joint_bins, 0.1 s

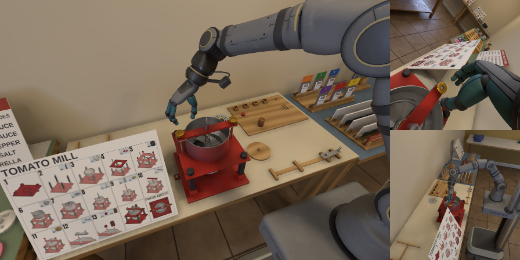R joints -16 30 10 79 34 62 -84, 463 292 1062, 0 0 -100, -8 100 0, 40, tips 13 13 105, 18 66 105, 4 66 105. Torso joints 589. Base. Camera 41 370 1409, 71 -18 -68, -30 -95 -6

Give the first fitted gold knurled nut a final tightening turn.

126 137 130 118 124 136 122 127 128 128 128 128 128 128 128 128 128 128 128 128 128
